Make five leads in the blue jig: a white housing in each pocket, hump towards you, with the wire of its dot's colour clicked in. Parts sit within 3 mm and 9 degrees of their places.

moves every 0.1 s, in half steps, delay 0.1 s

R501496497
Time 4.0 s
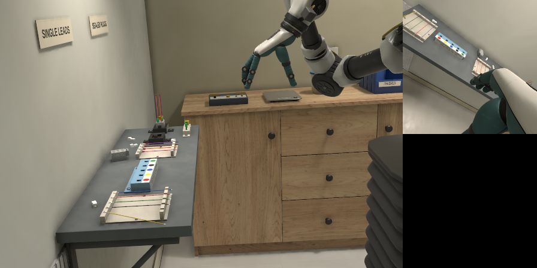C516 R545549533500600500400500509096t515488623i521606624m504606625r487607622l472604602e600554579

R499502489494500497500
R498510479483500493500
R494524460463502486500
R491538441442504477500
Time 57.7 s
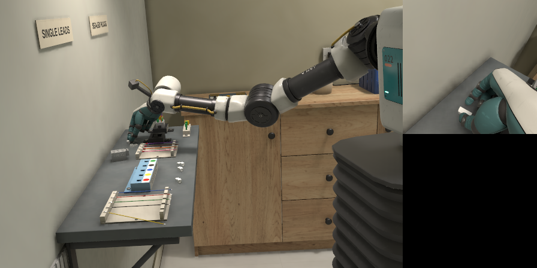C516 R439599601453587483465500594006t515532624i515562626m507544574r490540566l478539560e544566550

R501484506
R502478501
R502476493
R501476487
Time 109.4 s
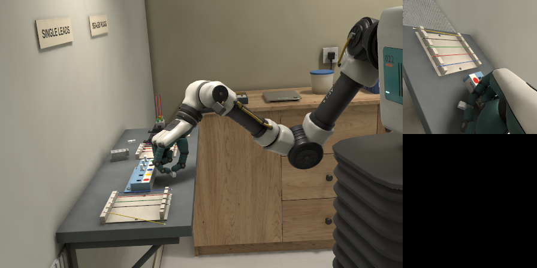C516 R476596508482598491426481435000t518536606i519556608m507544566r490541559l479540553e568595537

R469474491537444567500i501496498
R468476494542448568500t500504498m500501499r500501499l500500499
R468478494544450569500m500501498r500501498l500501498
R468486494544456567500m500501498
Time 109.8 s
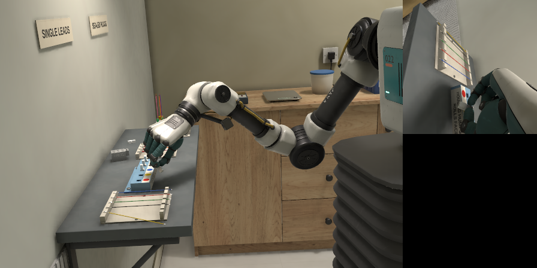C516 R467591507442581501466477409000t518536606i519555608m507544566r490542559l478541553e570595538

R468494496540464560500t501505498i501495498m500500498r500501498
R471502499530474546500l500500499
R477506499520484530500i500496498
R485506500513492517500t500503499i500497498m500500501l501500500
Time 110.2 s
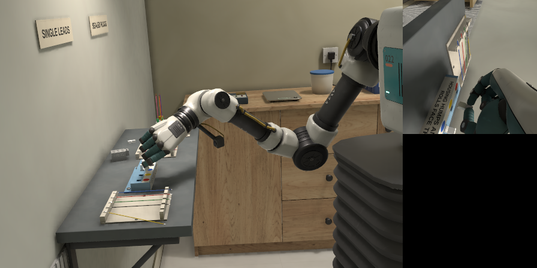C516 R460590507416554502494494400000t518536606i519555609m507545563r490543557l478541551e571596537

R493504498m500500502r500499502l501499502
Rm500499503r500499503
Rm500499503l501499502
hold
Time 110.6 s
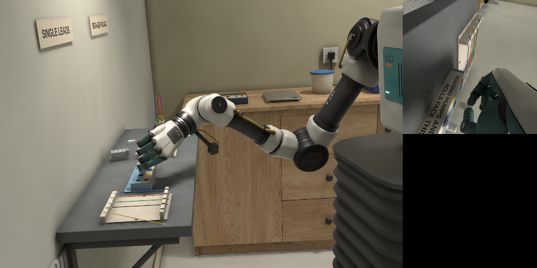C516 R458591507413550502496497400000t518535607i519555608m507544566r490542559l478540553e571597536

hold
R504498499500502508500
R503500497500506516500
R505504497499508523500
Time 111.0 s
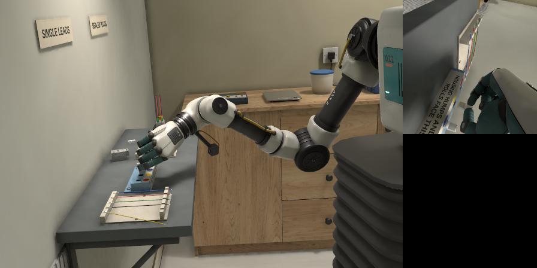C516 R458591507411545503495497400000t518535607i519555608m507544567r490542559l479540554e573598536

R503502497499508523500
R503502497500506515500
R501502498
hold
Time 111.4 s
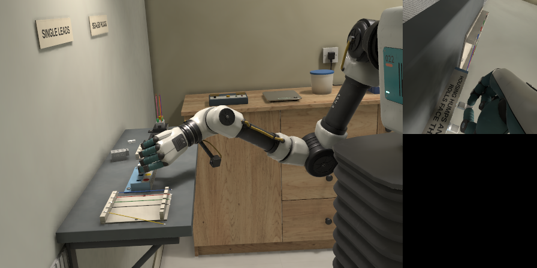C516 R458592507407536507491495401000t518535607i519555608m507544567r490542559l479540554e578600534

R502502500
R501502498
R501502498
R501502498
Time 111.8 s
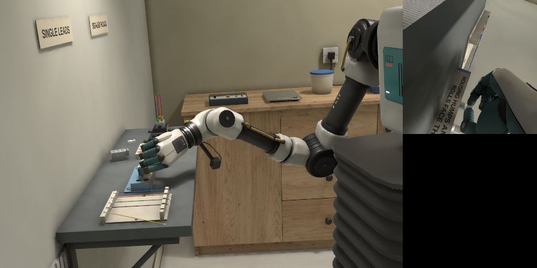C516 R458593507407536507491495401000t518535607i519555608m507544567r490542559l479540554e578600534

R502504500
R504504499
R502504500
R501500498
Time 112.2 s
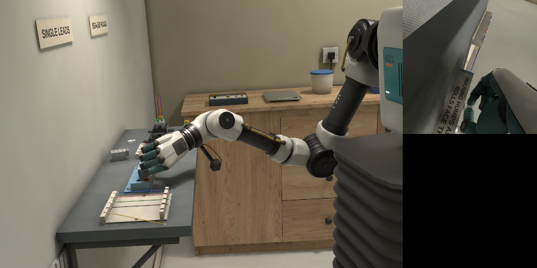C516 R458594507407536507491495401000t518535607i519555608m507544567r490542559l479540554e579601534

hold
hold
hold
R502492500
R502486500
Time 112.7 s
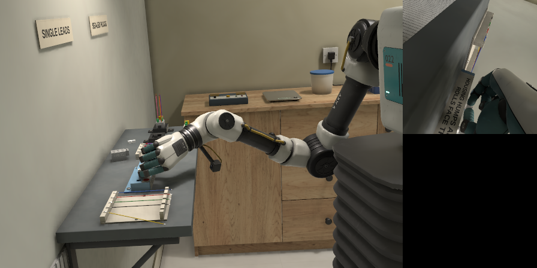C516 R458594507407536507491495401000t518535607i519555608m507544567r490542559l479540554e579601534

R501478498
R503476497
R503478497
R502482500
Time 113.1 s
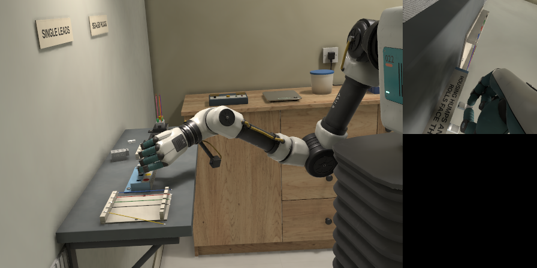C516 R458591507407536507491495401000t518535607i519555608m507544567r490542559l479540554e578600534

hold
hold
hold
R503502497499500502500
R503508497
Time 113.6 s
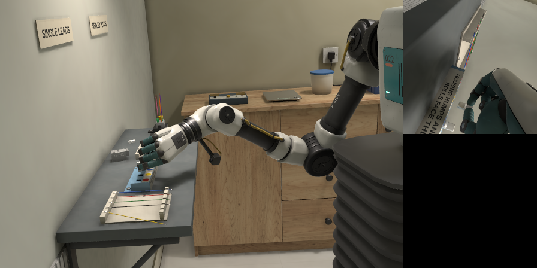C516 R458590507407536507491495401000t518535607i519555608m507544567r490542559l479540554e577600534

R504510499
R502506500
R502502500
R501502498
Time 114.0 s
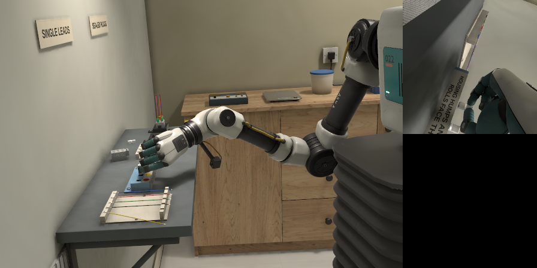C516 R458592507407535507491495401000t518535607i519555608m507544567r490542559l479540554e578600534

R501502498
R501502498
R501502498
R501502498
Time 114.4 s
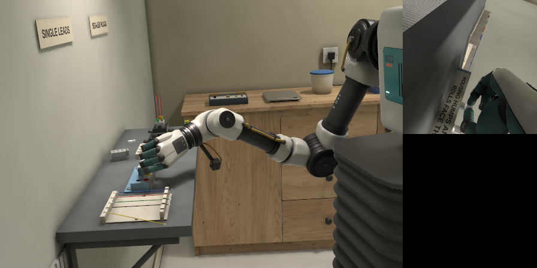C516 R458593507407535507491495401000t518535607i519555608m507544567r490542559l479540554e579600534

R503504497
R504504499
hold
hold
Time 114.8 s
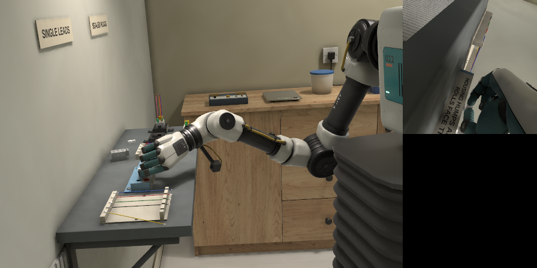C516 R458594507407535507491495401000t517535607i519555608m507544567r490542559l479540554e579601534

R501496498
hold
Rt501503498i500498499m500500501r500499501l500500501
R501494498
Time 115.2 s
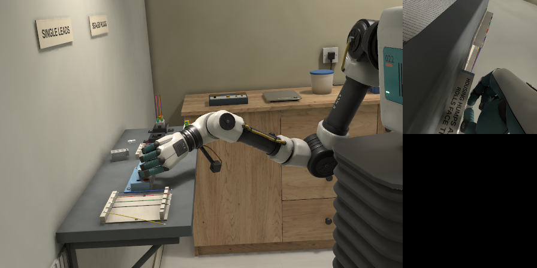C516 R458594507407535507491495401000t517535607i519555608m507544567r490542559l479540554e579601534

R501490498
R501482498
R502476500
R502476500
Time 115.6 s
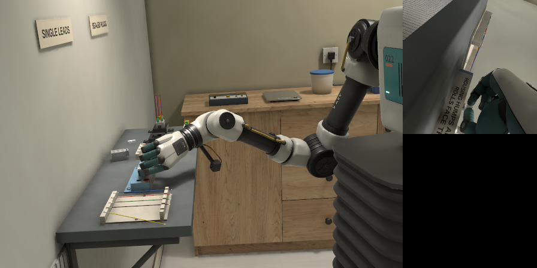C516 R458593507407535507491495401000t518535606i519555608m507543568r490541560l478540555e578600534

R502480500
R501486498
R503490497
hold
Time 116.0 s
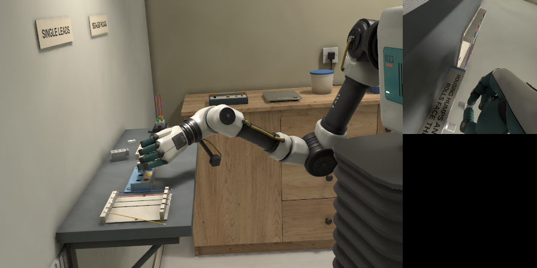C516 R458590507407535507491495401000t518536606i519555608m507543568r490541560l478540555e578600534

hold
R502498500
hold
R502500500500498500500
R502502500498494499500
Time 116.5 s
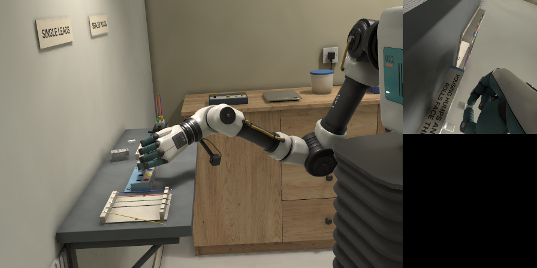C516 R458590507407535507491495401000t518536606i519555608m507543568r490541560l478540555e578600535

R502506500498492499500
R502504500498492499500
R502504500
R502502500
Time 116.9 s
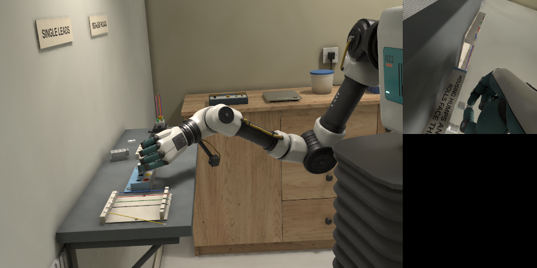C516 R458591507407536502496493400000t518536606i519555608m507543568r490541560l478540555e577599538

R501502498
R501502498
R501502498
R501502498
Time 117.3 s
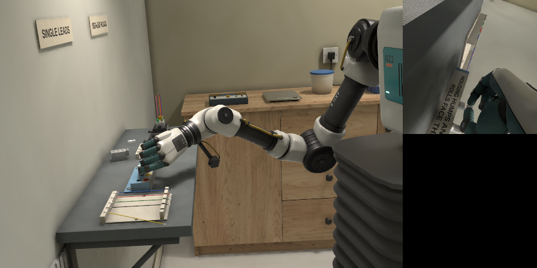C516 R458592507407536501496493400000t518536606i519555608m507543568r490541560l478540555e578599538

R501502498
R503502497
R503504497
R503504497
